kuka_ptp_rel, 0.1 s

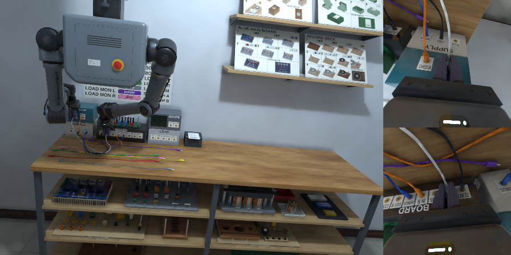R joints 24 -6 -62 60 10 -65 53, 480 91 856, 42 -1 -91, 2 100 0, 10. L joints -2 -2 15 104 -25 -77 9, 486 301 956, 41 -1 -91, 2 100 0, 10. Torso joints 605. Base. Camera -1291 -240 1549, 94 -12 -32, -9 -99 11

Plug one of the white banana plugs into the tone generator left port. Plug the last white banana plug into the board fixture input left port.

R: PTP_REL {A1 -0.21, A2 0.20, A3 -0.55, A4 0.28, A5 0.42, A6 -0.04, A7 0.09}
R: GRIP(0.1)
L: PTP_REL {A1 0.29, A2 0.85, A3 -0.86, A4 -0.78, A5 0.84, A6 1.89, A7 0.27}
L: GRIP(0.0)
SET_base({forward -0.3, left 0.0, turn_left 0.01})
